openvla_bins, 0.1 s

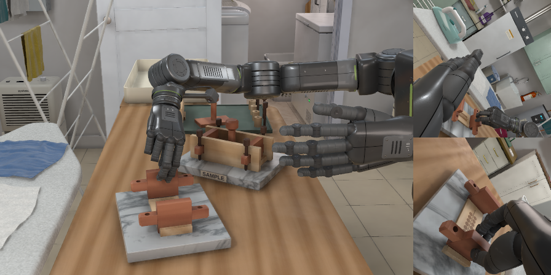R -88 74 1014, -24 95 17, 26 23 -94, 11, tips 15 31 124, 24 57 126, 6 58 125, -10 42 56, -22 41 51. L 171 -36 731, -58 -34 74, 81 -33 48, 28, tips 55 -104 74, 26 -141 101, 5 -153 102, -17 -145 97, -40 -123 85. Base. Camera 506, 0 -94 -35

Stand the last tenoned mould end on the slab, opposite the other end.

128 130 128 128 128 128 0 128 128 128 128 128 128 128 128 128 128 128 128 128 128 128 128 128 128 128 128 128 75 128 128 128 128 128 128 128 128 128 128 128 128 128 128 128 128 128 128
